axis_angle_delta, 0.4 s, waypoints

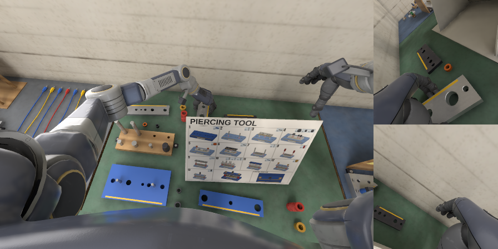R 433 -301 325, 0 0 -100, 100 0 0, 96, tips 15 -12 123, 21 106 124, 4 106 125, -13 107 122, -28 104 102. L 546 -12 16, 0 0 -100, 4 100 0, 50, tips 15 -15 124, 24 -79 125, 7 -80 126, -10 -42 56, -22 -42 51. Base. Head 8 62. Camera 100 8 693, 46 7 -88, 14 -99 0

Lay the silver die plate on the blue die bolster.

right position: -0.1 0.0 0.1; rotation: -0.52 -0.85 0.00 0.1
left position: -0.1 0.0 2.4; rotation: -0.75 -0.55 0.37 0.2; gripper: 3.5; thumb: 0.2 -3.3 -0.8; index: -0.2 1.7 -0.3; middle: -0.1 1.7 -0.4; ring: -0.1 -0.2 -0.1; little: 0.0 0.0 0.0
